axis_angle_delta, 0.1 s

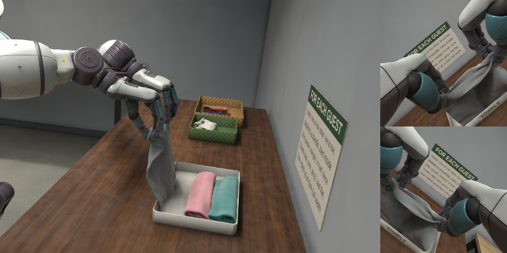R 942 -299 1042, 34 -1 -94, 93 14 34, 3, tips 21 43 155, 30 67 155, 5 65 156. L 951 -146 1039, 35 -2 -94, -92 20 -34, 6, tips 22 -40 154, 29 -67 155, 6 -65 155. Base. Camera 1151 -1237 1402, -10 94 -33, 99 14 9

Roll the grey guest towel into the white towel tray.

right position: -2.3 0.0 -1.1; rotation: 0.20 0.97 0.16 0.4; gripper: 0.0; thumb: 0.2 1.9 -0.6; index: -0.1 -1.2 -0.4; middle: 0.1 -0.8 -0.4
left position: -2.3 0.0 -1.0; rotation: 0.22 0.96 -0.20 0.4; gripper: 0.0; thumb: 0.1 -1.6 -0.4; index: 0.0 1.3 -0.5; middle: 0.1 0.5 -0.3
base: 0.0 0.0 0.0
